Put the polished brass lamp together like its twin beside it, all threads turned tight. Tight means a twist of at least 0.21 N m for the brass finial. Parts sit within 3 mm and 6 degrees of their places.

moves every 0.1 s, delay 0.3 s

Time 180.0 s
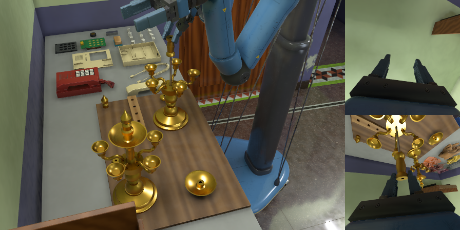C541 R499642510463575446583500444031e551658585 L478585429415517450551500414064e553648474

hold
hold
hold
hold
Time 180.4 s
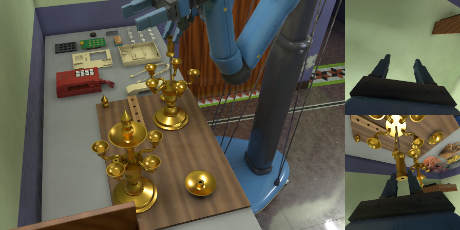C541 R499642511463575445583500444031e551659586 L478584430415517450551500414064e553648474

hold
hold
R500498500
hold
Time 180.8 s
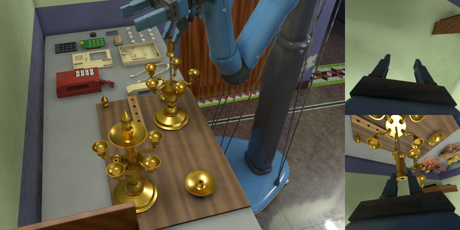C541 R499642510463576446583500444031e551658585 L478584429415517450551500414064e553648474

R501501500
R501504501
R501505501
R501499500
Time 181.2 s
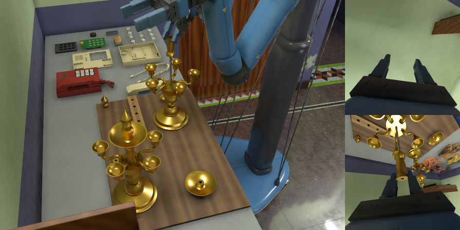C541 R499642510463576446583500444031e551658585 L478585429415517450551500414064e553648474

R500499500
hold
hold
hold
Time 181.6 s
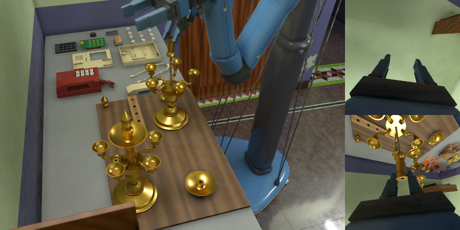C541 R500642511463575446583500444031e551658586 L478584430415517450551500414064e553648474

hold
hold
R501498500
R501498500
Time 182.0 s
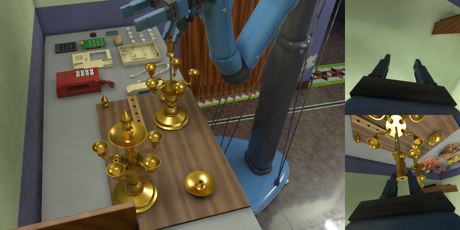C541 R499642510463576446583500444031e551658585 L478585429415517450551500414064e553648474

R501500501
R501503501
R501505501
R501505500
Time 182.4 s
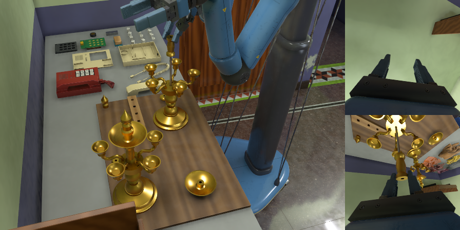C541 R499642510463575446583500444031e551658585 L477585429415517450551500414064e553648474

R501505500
R501505500
R500505501
R500505501
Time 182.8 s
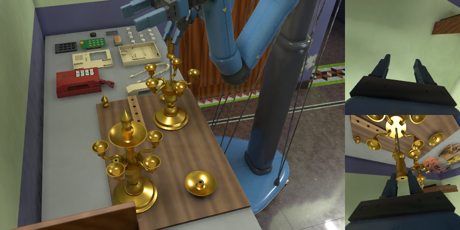C541 R500644510463575446583500444031e552659587 L478584429415517450551500414064e553648474

R501504501
hold
hold
R501507500
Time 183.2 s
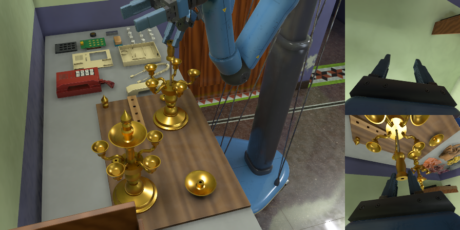C541 R499647511463575446583500444031e553659589 L478585429415517450551500414064e553648474

R501515500
R501523501
R501531501
R501539501
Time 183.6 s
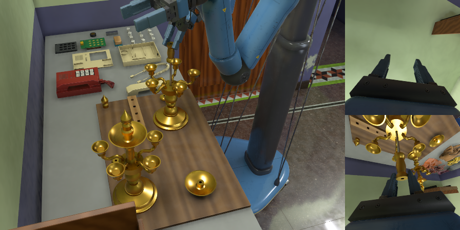C541 R499650510463575446583500444031e554659590 L477585429415518450551500414064e553648474

R501540501
R501534501
R501526501
R501518501
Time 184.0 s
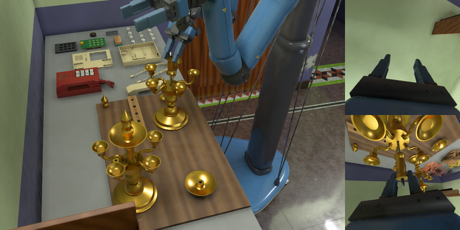C541 R499664510463575446583500444031e559660598 L477585429415518450551500414064e553648474

R501512501
R501506501
hold
hold
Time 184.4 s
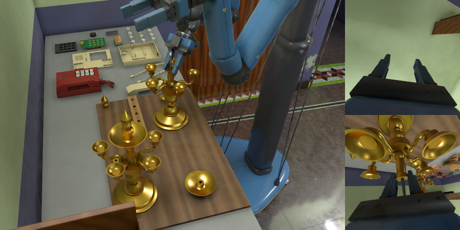C541 R499675510463575446583500444031e563660603 L478585429415517450551500414064e553648474

hold
R501499501500500500516
hold
hold
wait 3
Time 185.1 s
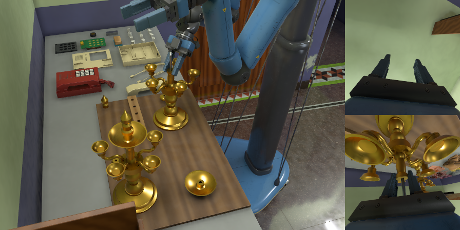C541 R499676510463575446583500444031e563660604 L477585429415517450551500414064e553648474

R502498503
R506494509
R513489519
R520485531
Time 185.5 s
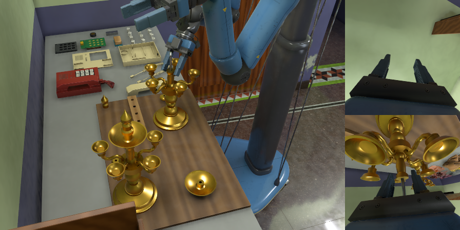C541 R500676511463575446583500444047e564660604 L478584430415517450551500414064e553648474

R523487538500501500524
R523494540500503500500
R521504537500507500500
R518514532500513500500
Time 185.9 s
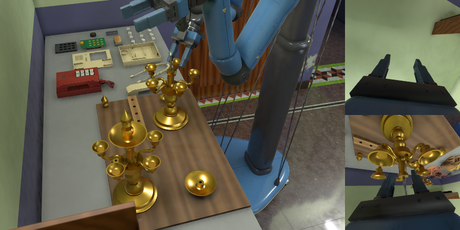C541 R506671521463575446583500444047e568660611 L477585429415518450551500414064e553648474

R511522525500516500500
R502529518500515500500
R493536513500513500500
R483542510500510500500
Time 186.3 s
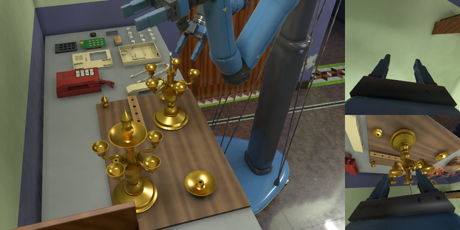C541 R515674536456575451574500433071e578655629 L478584430415517450551500414064e553648474

R476545508500506500500
R473544506500503500500
R471544504
R470544502500501501500
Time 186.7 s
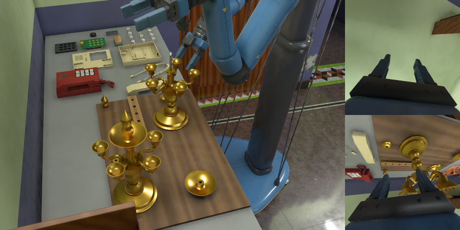C541 R510691542448575460561500421071e580652635 L478584429415517450551500414064e553648474

R472543502
R476542502
R482537502
R490528501
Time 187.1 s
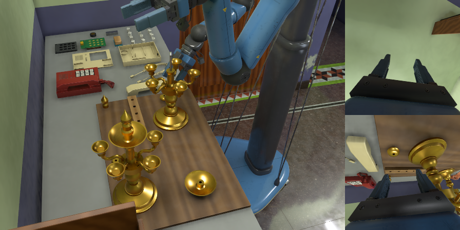C541 R499708543447575461559500419071e583655625 L478584429415517450551500414064e553648474

R496517500
hold
hold
R500499500
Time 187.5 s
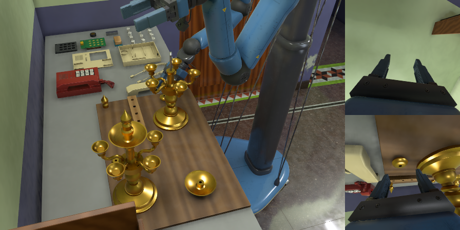C541 R491726544446575461559500419071e580657617 L477585429415518450551500414064e553648474

hold
R500503500
R500507501
R501510501500500499500
R501511500
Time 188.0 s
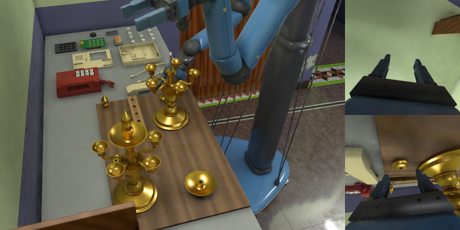C541 R491726544446575461559500419071e579657617 L478584429415517450551500414064e553648474

R500509500500500500460
R500506501500500500460
R500503500500500500460
R501501500500500500460
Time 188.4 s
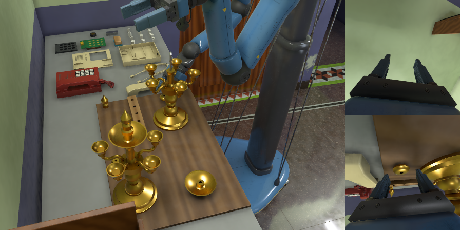C541 R491730544447575461559500419071e578658616 L478584429415517450551500414064e553648474

R501500500500500500460
R500500500500500500490
R500500500500500500490
R500500500500500500490
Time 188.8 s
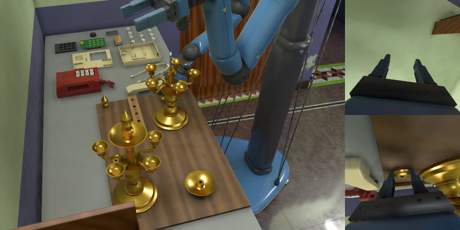C541 R491732544447575461559500419044e578658615 L478585429415517450551500414064e553648474

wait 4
R500491500
R499480501
R496468502
R493458504
R490452505
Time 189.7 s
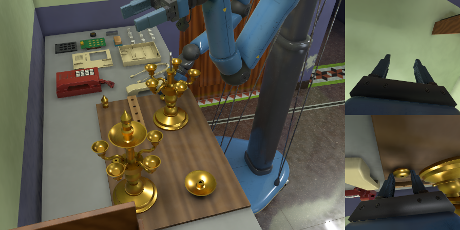C541 R491732544447575461559500419043e578658616 L478585429415517450551500414064e553648474

R490450506
R490449504
R491448502500499500500
R493448498500497500500
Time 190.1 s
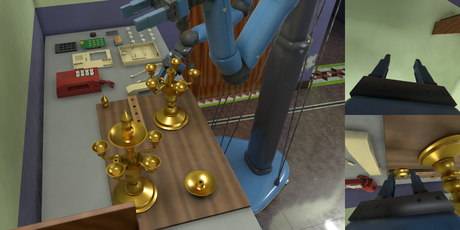C541 R488714546447575461559500419043e582657617 L478584429415517450551500414064e553648474

R496448494500496500500
R500449489500495500500
R504451484500494500500
R507454477500494500500
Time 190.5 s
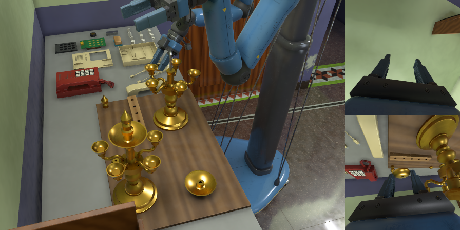C541 R485691547448575460561500421043e581657614 L478584429415517450551500414064e553648474

R510457472500495500500
R513461467500496500500
R515464464500497500500
R516467462500498500500
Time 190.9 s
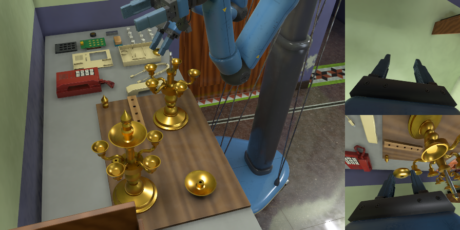C541 R486670540451576456567500426043e572659609 L478584429415517450551500414064e553648474

R517471461499498500500
R516478464499498500500
R513486470
R509496479500499500500
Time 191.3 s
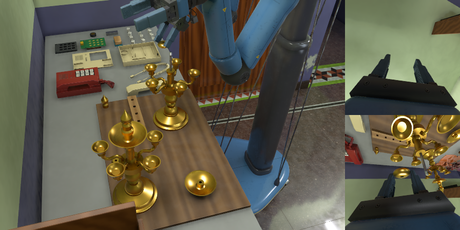C541 R492654525453576454570500429043e559660599 L478585429415517450551500414064e553648474

R505504488
R503504496
R501501500
hold
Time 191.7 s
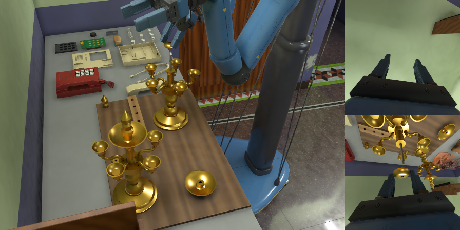C541 R498647512454575453571500430043e554659588 L478585429415517450551500414064e553648474

hold
R500500500
R500502500
R500504500
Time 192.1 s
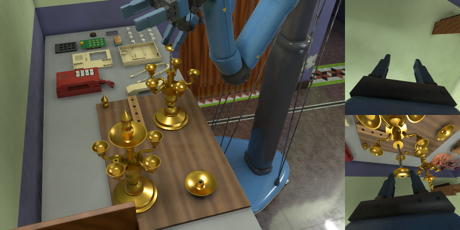C541 R499649510454575453572500430043e554659589 L478584430415517450551500414064e553648474

R500505500
R500505500
R500505500
R500505500
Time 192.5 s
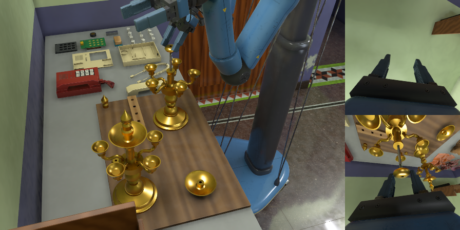C541 R499650510454575453572500430043e555659589 L478585429415517450551500414064e553648474

R500505500
R500505501
R501505501
R501505500
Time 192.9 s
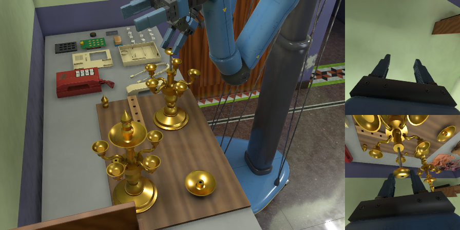C541 R498652510454575453572500430043e556660591 L478585429415517450551500414064e553648474

R500505500
R500505500
hold
hold
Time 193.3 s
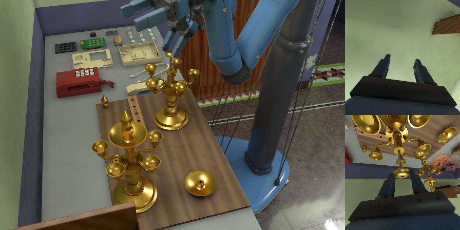C541 R499655510454575453572500430043e557660592 L478584429415517450551500414064e553648474

hold
hold
R500505500
R500512500
R500519501
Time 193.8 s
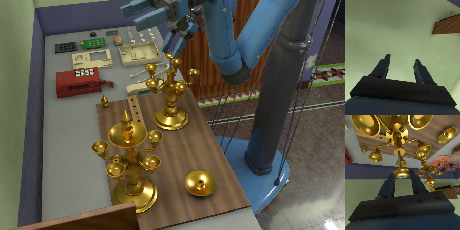C541 R498656510454575453572500430043e557660593 L478585429415517450551500414064e553648474

R500523501
R500522500
R500518500
R500513501
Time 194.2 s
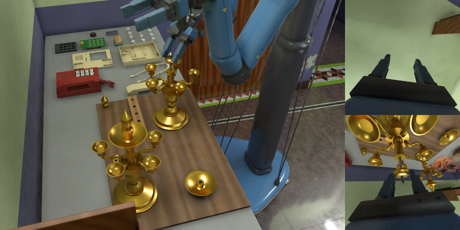C541 R498662510454575453572500430043e559660596 L478585429415517450551500414064e553648474

R501510500
R500505500
hold
hold
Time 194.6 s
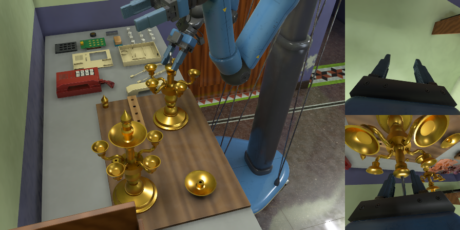C541 R498670510454575453572500430043e561660600 L478584429415517450551500414064e553648474

hold
R500500500500500500516
hold
hold
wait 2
